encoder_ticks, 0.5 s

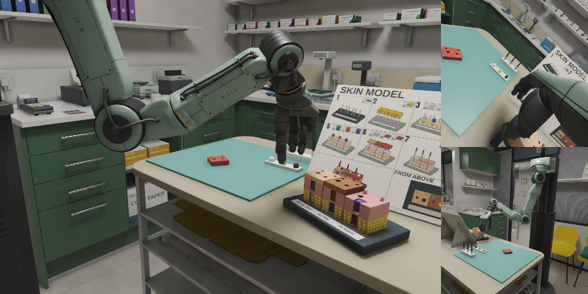R joints 50 10 111 32 -98 -48, 470 -283 121, 1 0 -100, 99 15 1, 73, tips 19 10 149, 31 102 150, 8 102 150, -13 48 80. Torso joints 746. Base. Camera -218 -681 347, 71 65 -27, 67 -74 1
2617,2158,3316,2408,937,1504,73,19,10,149,31,102,150,8,102,150,-13,48,80,746,0,0,2048

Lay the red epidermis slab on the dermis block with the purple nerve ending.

2475,2119,3335,2446,907,1432,73,19,10,149,31,101,150,8,101,150,-13,48,80,746,0,0,2048
